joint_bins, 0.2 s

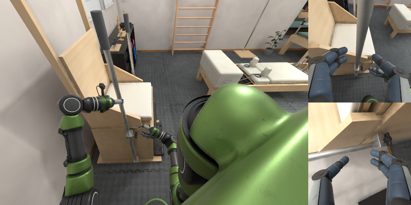R joints 47 -11 85 117 -73 65, 499 -363 830, 90 27 -35, -33 -10 -94, 49, tips 0 -34 145, 12 33 147, -12 33 147. L joints -34 38 97 54 -92 75, 574 -264 1156, 49 -64 -59, -79 -61 0, 56, tips 0 37 145, 12 -36 147, -12 -36 147. Torso joints 607. Camera 89 -61 1616, 48 -51 -71, -73 -69 0

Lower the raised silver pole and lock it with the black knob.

128 128 128 128 128 128 101 128 128 128 128 128 128 128 128 128 128 128 128 128 128 128 113 128 128 128 128 128 128 128 128 128 114
